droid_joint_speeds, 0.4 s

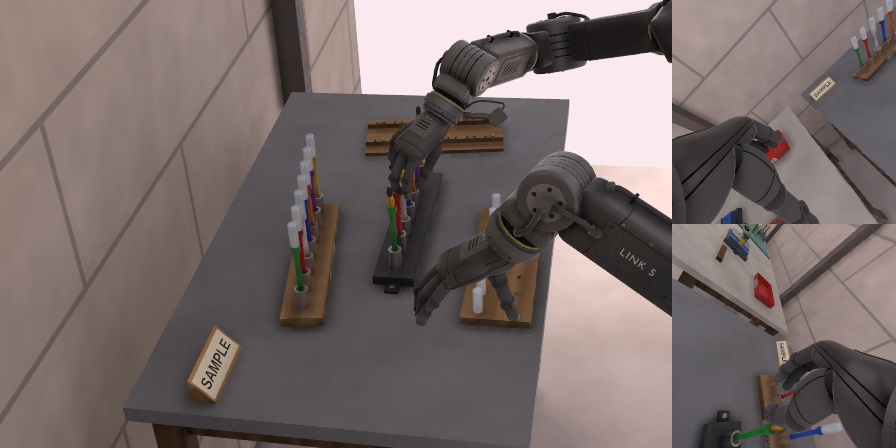R joints 62 34 -63 113 53 -65 13, 510 -6 993, 22 5 -98, 53 83 16, 24, tips 13 21 104, 20 58 105, 5 58 105, -8 34 55, -18 33 50. L joints -66 73 94 125 88 -81 18, 363 437 1117, 0 0 -100, -100 0 0, 81, tips 13 10 103, 18 -89 104, 3 -90 105, -11 -90 102, -24 -88 86. Torso joints 725. Base. Camera 217 1435 1929, 23 -80 -56, -97 -22 -9

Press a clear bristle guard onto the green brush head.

[-0.16, -0.22, -0.26, -0.06, 0.22, 0.02, -0.35, 0.70, 0.000, 0.000, 0.000, 0.000, 0.000, 0.000, 0.000, 0.000, 0.000, 0.000, 0.000, 0.000, 0.000, 0.000, 0.000, 0.00, 0.00, 0.00, 0.00, 0.00, 0.00, 0.00, 0.00, 0.000, 0.000, 0.000, 0.000, 0.000, 0.000, 0.000, 0.000, 0.000, 0.000, 0.000, 0.000, 0.000, 0.000, 0.000, 0.000, 0.000, 0.000, 0.000]
